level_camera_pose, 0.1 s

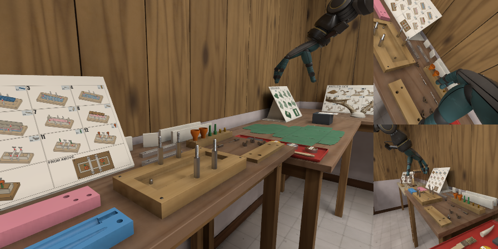R 328 -12 670, 0 100 0, -90 0 43, 81, tips 13 -10 103, 18 89 104, 3 90 105. Base. Camera 238, 0 18 98, 100 1 0
R582497418500600500410500543081t500500500i500500500m500500500 B500500500

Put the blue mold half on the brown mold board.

hold
